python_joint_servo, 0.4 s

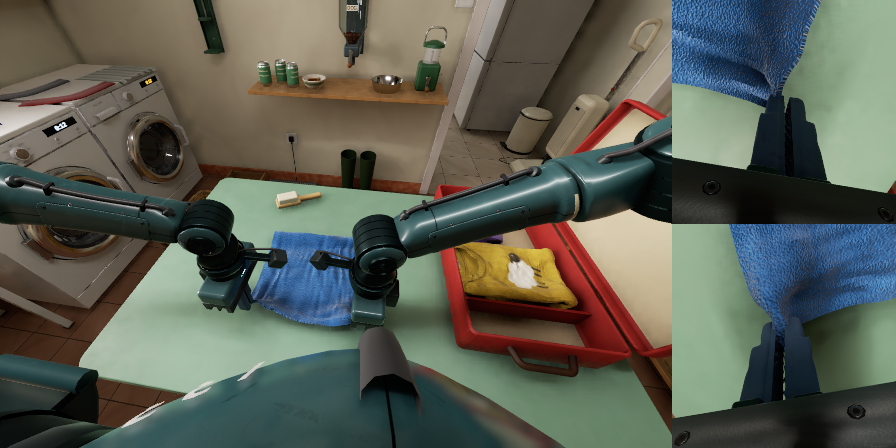R joints 96 14 -114 115 85 -66 12, 320 -9 49, 0 1 -100, 100 0 0, 4. L joints 100 58 -124 132 77 -68 -16, 314 221 48, -1 0 -100, -100 1 1, 2. Torso joints 377. Base. Head 9 46. Camera 109 12 506, 69 10 -72, 15 -99 0
right.servo_j([1.675, 0.239, -1.992, 2.015, 1.487, -1.161, 0.201])
right.gripper.move(0.004)
left.servo_j([1.748, 1.013, -2.161, 2.309, 1.349, -1.190, -0.271])
left.gripper.move(0.002)
torso.move(0.377)
base.move(0.000, 0.000, 0.000)
head.move(0.149, 0.800)

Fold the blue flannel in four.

right.servo_j([1.685, 0.244, -1.980, 2.014, 1.504, -1.170, 0.188])
left.servo_j([1.762, 1.017, -2.151, 2.307, 1.371, -1.202, -0.286])
left.gripper.move(0.000)
